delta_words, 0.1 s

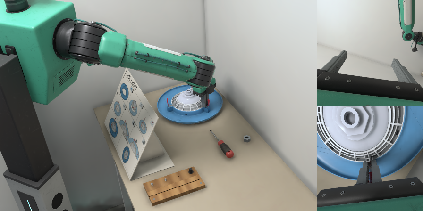R 98 1155 1613, 0 100 0, 70 1 71, 8. L -298 796 1609, 95 -27 14, 27 96 2, 110. Base. Camera 1202, -6 58 81, 99 10 0

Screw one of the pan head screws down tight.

R right 1 cw 21 close 1 L right 0 B500500500
